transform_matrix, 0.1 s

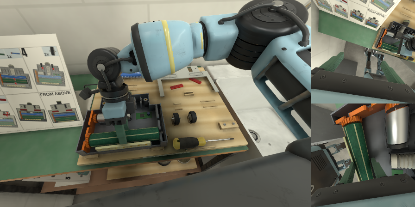R 375 47 58, -42 4 -91, 90 -9 -42, 47. L 357 278 311, 0 0 -100, 0 -100 0, 110. Base. Head -12 52. Camera 199 -16 411, 60 -13 -79, -21 -98 0
right matrix: 0.098 0.904 -0.416 0.375 0.995 -0.089 0.040 0.047 -0.001 -0.418 -0.909 0.058; gripper: 0.047
left matrix: 1.000 0.000 0.000 0.357 0.000 -1.000 0.000 0.278 0.000 0.000 -1.000 0.311; gripper: 0.110
base: 0.000 0.000 0.000
head: -0.210 0.907

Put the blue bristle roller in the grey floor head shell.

right matrix: 0.098 0.904 -0.416 0.376 0.995 -0.089 0.042 0.047 0.001 -0.418 -0.908 0.060; gripper: 0.055
